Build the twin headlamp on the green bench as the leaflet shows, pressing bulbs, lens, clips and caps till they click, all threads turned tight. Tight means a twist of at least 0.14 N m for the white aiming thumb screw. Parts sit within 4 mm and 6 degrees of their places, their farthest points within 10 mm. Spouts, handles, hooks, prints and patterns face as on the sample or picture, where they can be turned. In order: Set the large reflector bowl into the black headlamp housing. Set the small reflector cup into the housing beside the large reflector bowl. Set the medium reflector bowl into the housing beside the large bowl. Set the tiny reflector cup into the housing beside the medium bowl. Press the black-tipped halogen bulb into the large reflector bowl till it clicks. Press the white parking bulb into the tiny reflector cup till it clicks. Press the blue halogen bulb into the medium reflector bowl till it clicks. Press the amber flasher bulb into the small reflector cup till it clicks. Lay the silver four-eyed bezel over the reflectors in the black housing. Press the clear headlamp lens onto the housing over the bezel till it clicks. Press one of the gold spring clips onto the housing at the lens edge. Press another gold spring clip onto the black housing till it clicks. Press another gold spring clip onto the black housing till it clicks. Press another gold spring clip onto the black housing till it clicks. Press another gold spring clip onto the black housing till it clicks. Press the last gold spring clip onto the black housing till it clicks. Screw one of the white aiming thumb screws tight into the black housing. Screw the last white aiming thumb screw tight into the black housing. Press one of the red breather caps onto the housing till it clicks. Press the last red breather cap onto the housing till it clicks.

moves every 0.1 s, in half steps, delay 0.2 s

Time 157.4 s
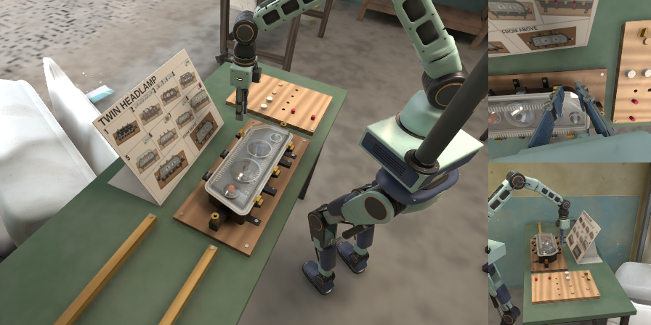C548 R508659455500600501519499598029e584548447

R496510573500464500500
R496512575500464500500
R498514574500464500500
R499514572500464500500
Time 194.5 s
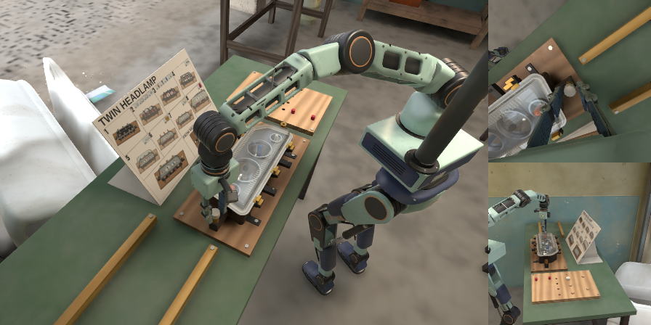C548 R493672360499600501450500413036e563584410

R500500500500402500500
R501500498500416500500
R500500500500444500500
R500500500500472500500
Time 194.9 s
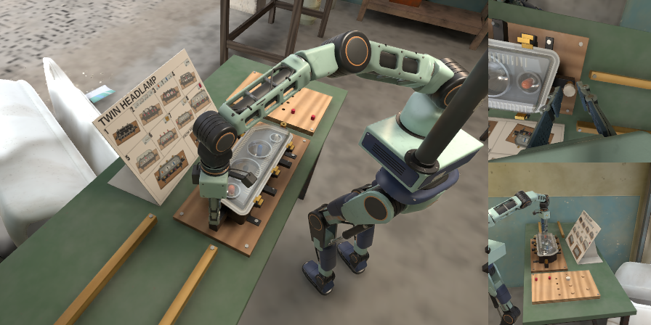C548 R493672360499600500519501402036e563585412

hold
hold
R500500500500502500475
hold
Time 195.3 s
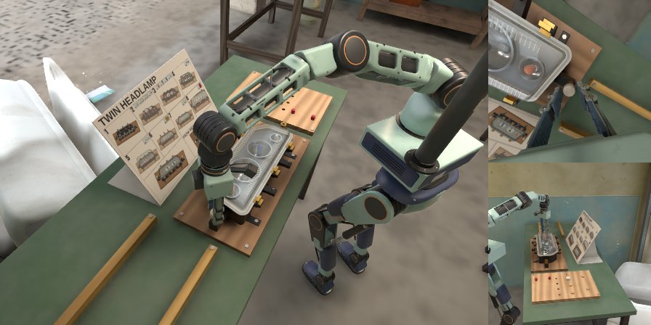C548 R493672360499600500532501405036e562585412

hold
hold
hold
hold
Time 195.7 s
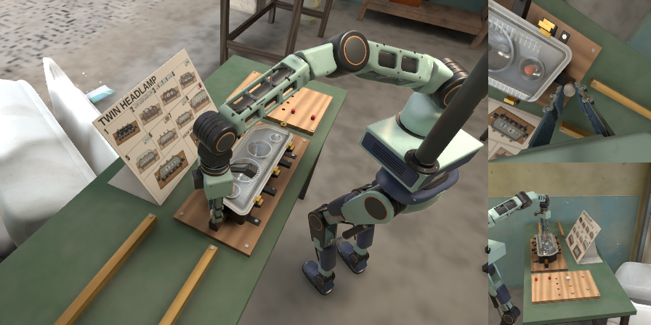C548 R493672360499600500531501405026e562585412

hold
hold
hold
hold
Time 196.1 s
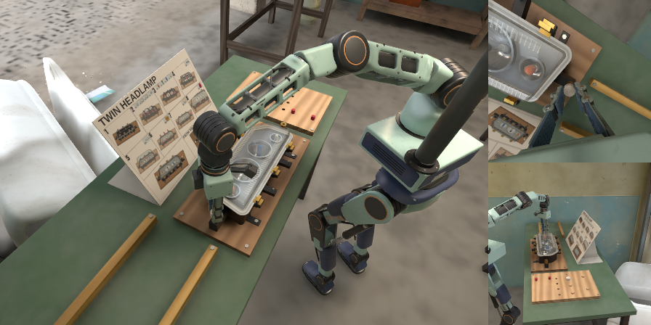C548 R493672360499600501531501405025e562585412

R501500498500528500500
R501500498500560500500
R501500498500584500500
R501500498499598502500
R501500498499606502500
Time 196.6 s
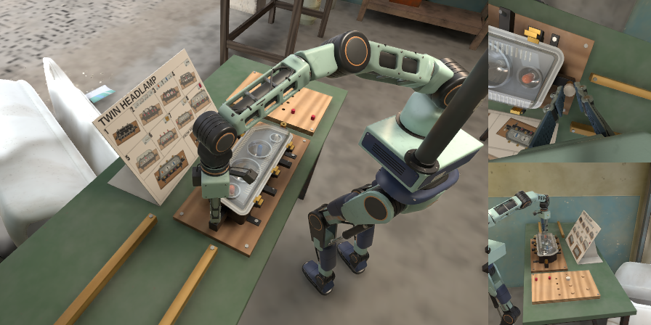C548 R493672360499600501483500401025e563585411

R501500498500608500500
R500500500499608502500
R500500500499606502500e503492497
R500500500499606502500
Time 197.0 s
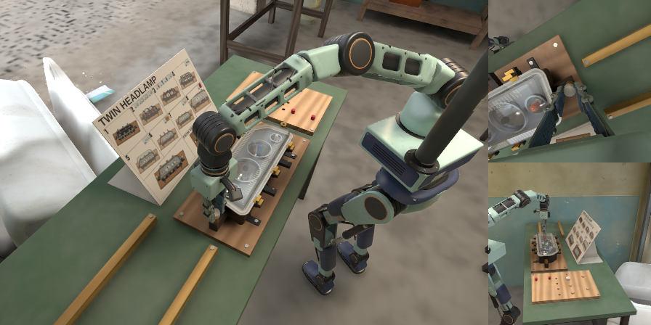C548 R493672360499600501424500436025e564583408

R502500501499606502500
R502502501499608502500
R502502501499608502500
R502502501499608502500
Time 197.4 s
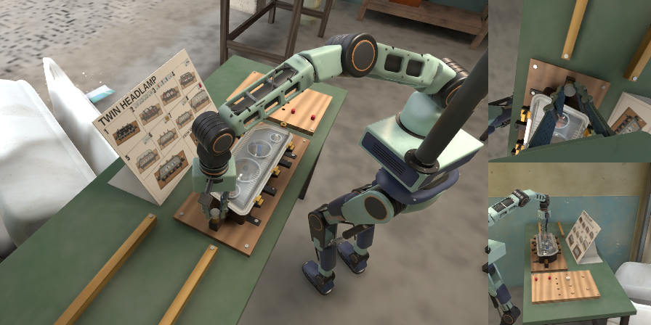C548 R493672360500600500402500520025e565582407

R502502501501606503500
R502502501501608503500
R502502501501608503500
R502502501502608501500
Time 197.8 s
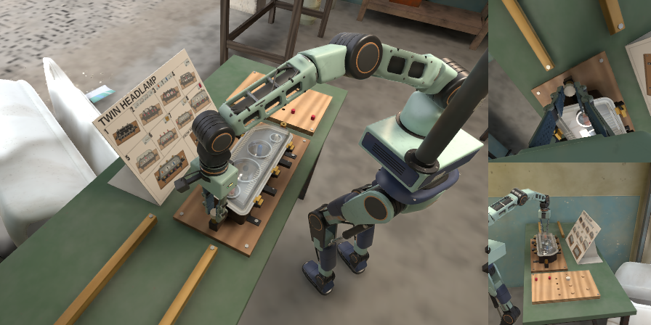C548 R493672360500600500437500578025e566581404

R502502501502606501500
R502502501502606501500
R502502501502606501500
R502502501502608501500
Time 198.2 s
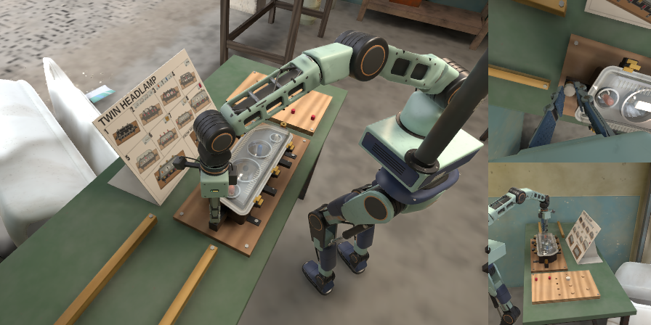C548 R493672360499600500512501599025e568579401

R502502501502608501500
R502502501502606501500
R502502501500608500500
R502502501500606500500
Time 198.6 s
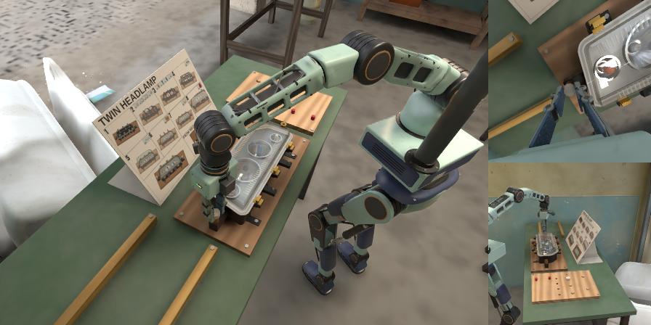C548 R493672360499600500586501552025e569579398

R502502501500606500500
R502502501500608500500
R502502501502604501500
R501502503502592501500
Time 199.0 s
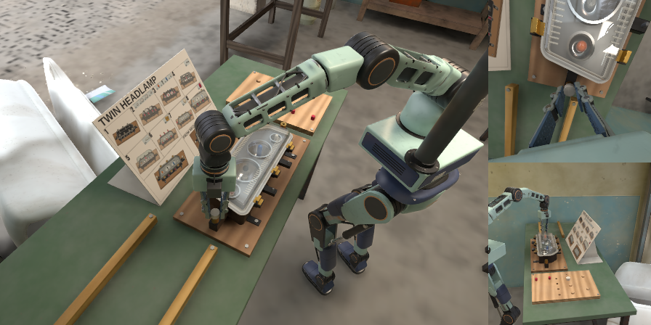C548 R493672360499600500599501484025e571579395

R501502503500574500500
R501502503502542501500
R501502503502514501500
hold
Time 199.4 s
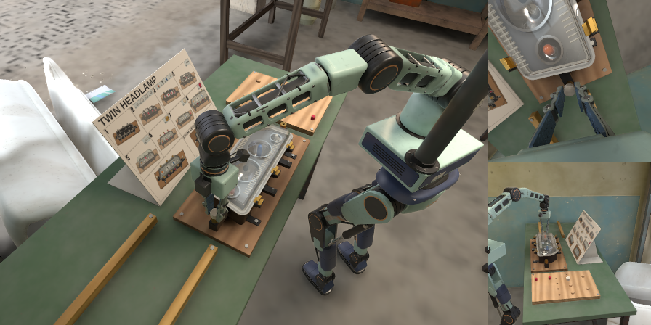C548 R493672360499600500577501436025e572579392

hold
R500500500500500500500
hold
hold
hold
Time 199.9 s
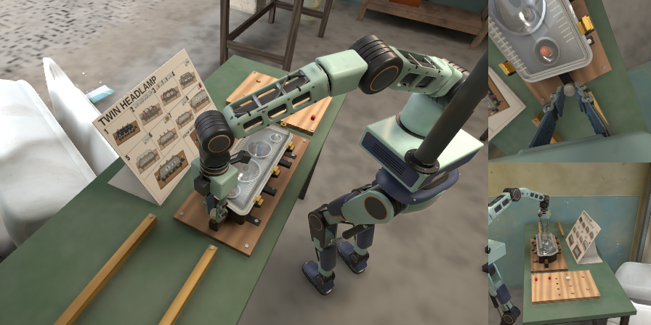C548 R493672360499600500576501435025e572579392

R500500500500500500511
hold
hold
hold
R500500500500488500500
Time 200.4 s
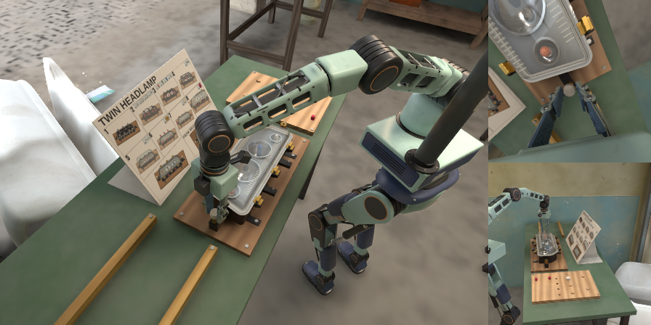C548 R493672360499600500576501435036e572579392

R499500502502460501500
R499502502502434501500
R502502501500412500500
R500500500499398497500
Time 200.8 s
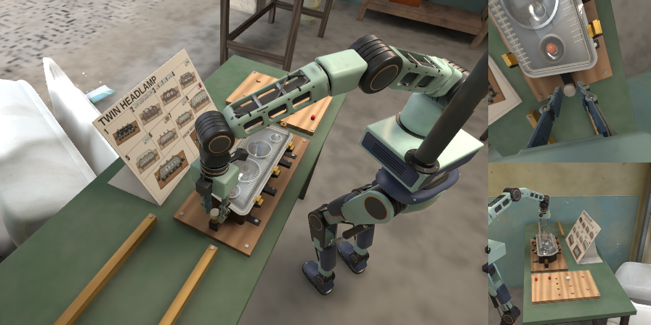C548 R493672360499600501591501458036e571579393

R500498500501392498500
R500500500500392500500
R500500500500394500500
R500500500501394498500
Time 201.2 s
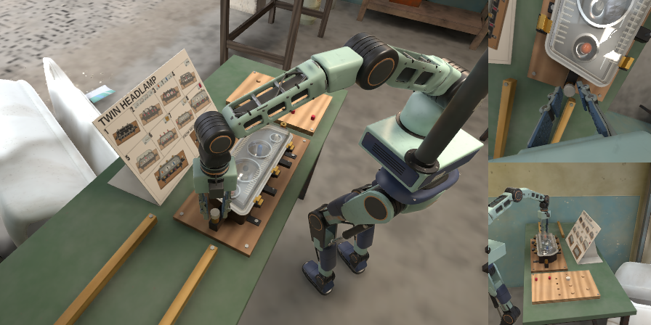C548 R493672360499600501594501534036e570578396

R500502500501392498500
R500500500501394498500
R500500500500394500500
R500500500500392500500
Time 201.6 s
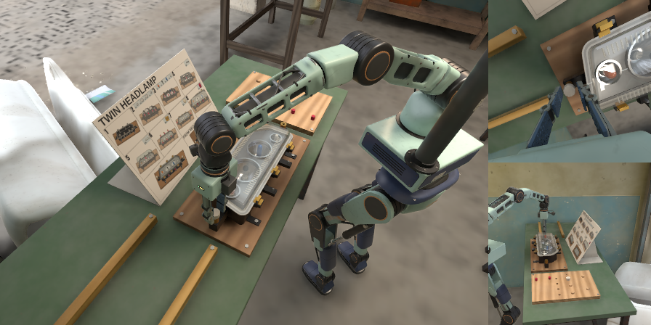C548 R493672360499600501542500591036e568579399

R500500500501392498500
R500500500501394498500
R501500498501394498500
R500498500500394500500
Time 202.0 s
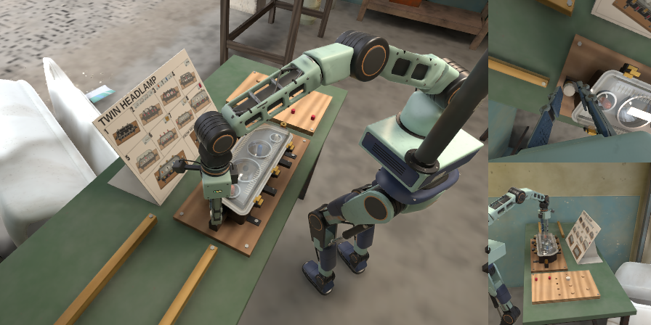C548 R493672360499600501454499589036e567580402

R500500500500394500500
R500500500501392498500
R500500500501392498500
R501500498501394498500
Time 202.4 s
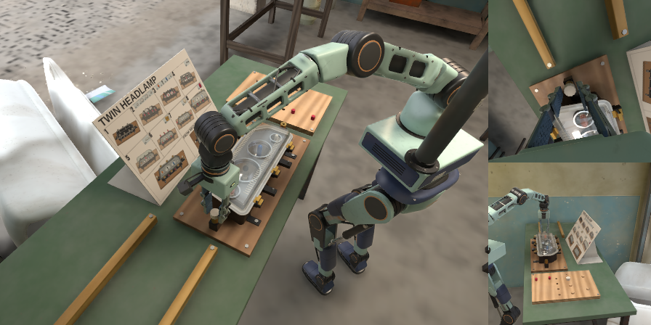C548 R493672360499600501404499529036e566581405

R500500500500394500500
R500500500500392500500
R500500500500392500500
R501500498501394498500
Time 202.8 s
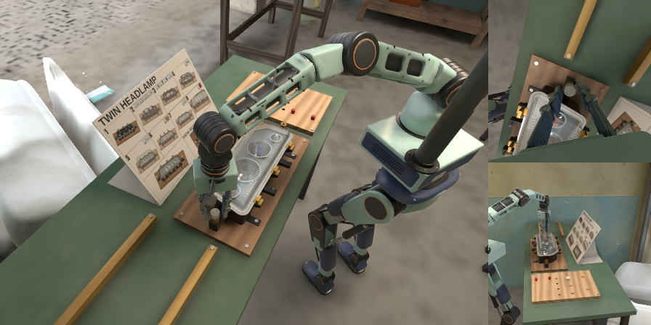C548 R493672360499600501408499460036e565582408

R500500500501394498500
R500500500500394500500
R500500500500394500500
R498500499500400500500
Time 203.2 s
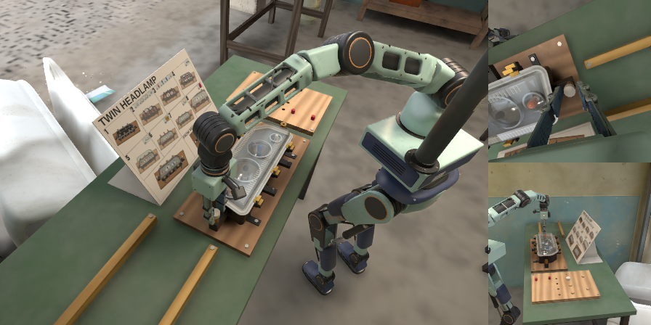C548 R493672360499600500465500407036e563584410

R498500499500412500500
R500500500500436500500
R502500501500468500500
R500500500500490500500
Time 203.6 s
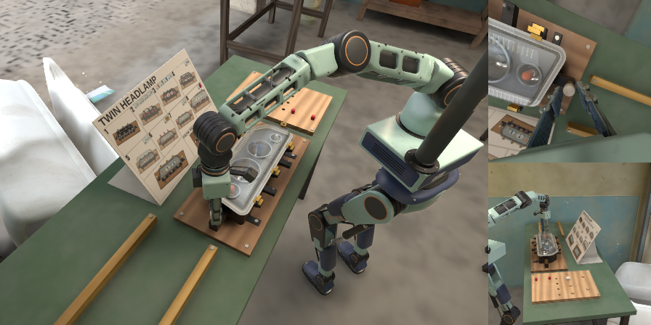C548 R493672360499600500530501404036e563585412

hold
R500500500500500500475
hold
hold
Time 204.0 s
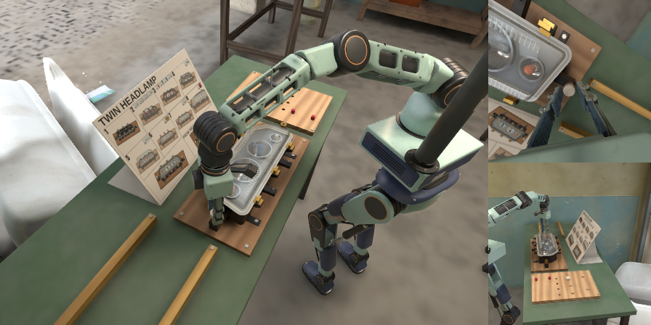C548 R493672360499600500531501405036e563585412

hold
hold
hold
hold
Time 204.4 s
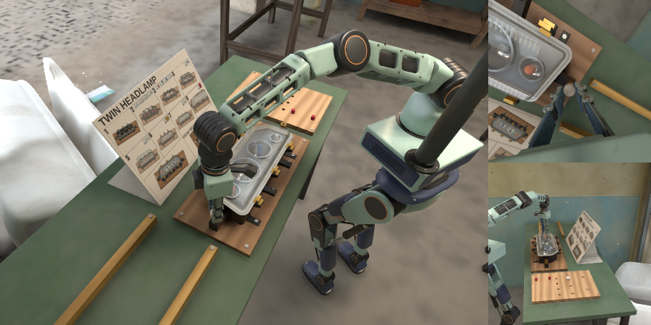C548 R493672360499600500531501405025e563585412

hold
hold
R501500498
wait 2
R501500498500530500500
R501500498500560500500
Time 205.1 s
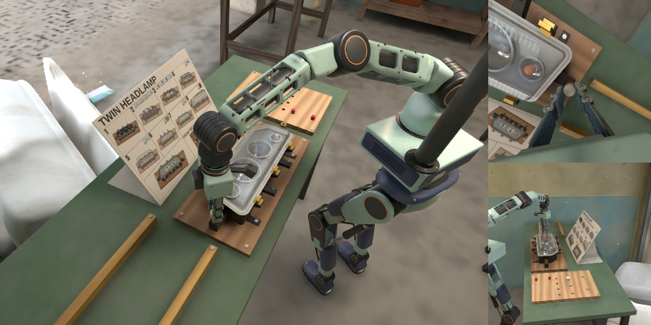C548 R493672360499600500531501405025e563585412

R501500498500584500500
R501500498500598500500
R501502498500606500500
R501502498499608502500
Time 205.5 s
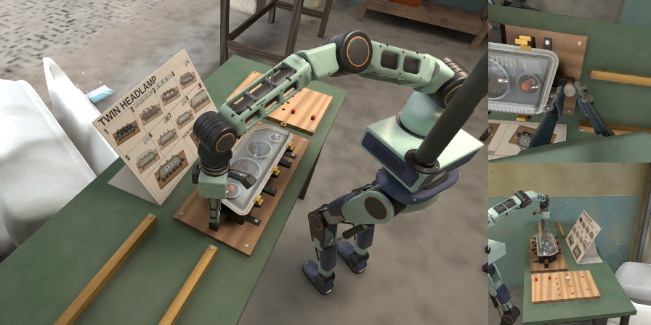C548 R493672360499600501474500403025e563584410

R500502500499608502500
R500502500499606502500
R502502501499606502500e503492497
R502502501499608502500
